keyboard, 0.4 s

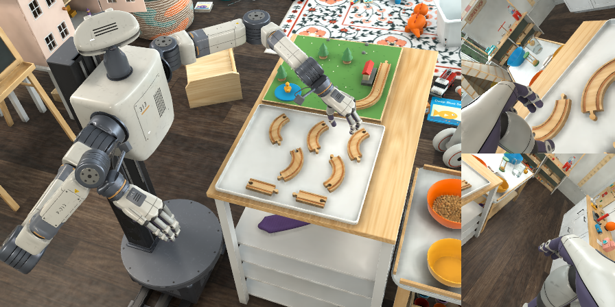R -315 996 724, 0 100 0, 93 0 -38, 96, tips 15 -12 123, 21 106 124, 4 106 125, -13 107 122, -28 104 102. L 225 1169 1186, 14 99 2, -79 10 61, 54, tips 15 -12 125, 24 -81 125, 6 -81 125, -10 -40 66, -22 -39 59. Base. Camera 2069, -9 72 68, 99 13 0

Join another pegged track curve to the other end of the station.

L> a45 f24 s77 k2 q12 l1
